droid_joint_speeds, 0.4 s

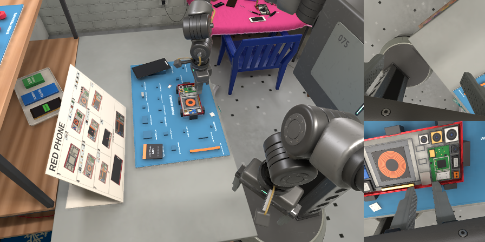R joints 92 56 -118 125 -67 -14 -23, 382 -360 61, 0 0 -100, -2 -100 0, 23. L joints 123 27 -117 133 -62 15 -132, 401 190 245, 0 0 -100, 59 -81 0, 110. Torso joints 758. Base. Camera 623 349 836, -14 -58 -80, -97 23 0

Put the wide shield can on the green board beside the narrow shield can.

[-0.09, -0.53, 0.01, 0.29, -0.06, -0.20, 0.43, 0.75, 0.00, 0.00, 0.00, 0.01, 0.00, 0.00, 0.01, 0.00, 0.000, 0.000, 0.000, 0.000]
